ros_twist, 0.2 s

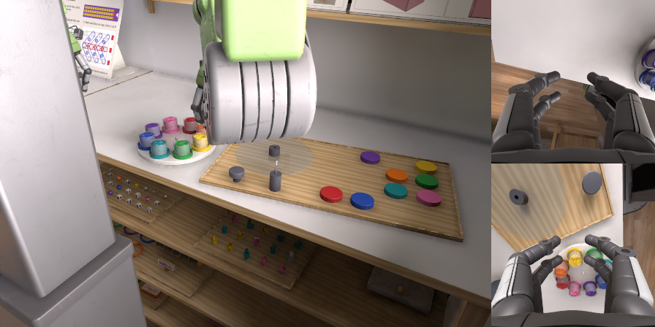R 405 75 908, 1 1 -100, -97 26 0, 36, tips 18 -26 146, 18 26 147, -18 25 147, -18 -26 147. L 328 496 935, 0 0 -100, 23 -97 0, 40, tips 18 28 147, 18 -28 147, -18 -28 146, -18 28 147. Base. Camera -256 -385 1277, 74 43 -52, 51 -86 1

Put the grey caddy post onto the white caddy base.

right_twist: {linear: {x: -0.024, y: -0.078, z: -0.002}, angular: {x: -0.03, y: 0.00, z: 0.73}}
right_gripper: {position: 0.036}
right_thumb: {thumb_x: 0.000, thumb_y: 0.000, thumb_z: 0.000}
right_index: {index_x: 0.000, index_y: 0.000, index_z: 0.000}
right_middle: {middle_x: 0.000, middle_y: 0.000, middle_z: 0.000}
right_ring: {ring_x: 0.000, ring_y: 0.000, ring_z: 0.000}
left_twist: {linear: {x: 0.000, y: 0.000, z: 0.000}, angular: {x: 0.00, y: 0.00, z: 0.00}}
left_gripper: {position: 0.040}
left_thumb: {thumb_x: 0.000, thumb_y: 0.000, thumb_z: 0.000}
left_index: {index_x: 0.000, index_y: 0.000, index_z: 0.000}
left_middle: {middle_x: 0.000, middle_y: 0.000, middle_z: 0.000}
left_ring: {ring_x: 0.000, ring_y: 0.000, ring_z: 0.000}
cmd_vel: {linear: {x: 0.000, y: 0.000}, angular: {z: 0.00}}
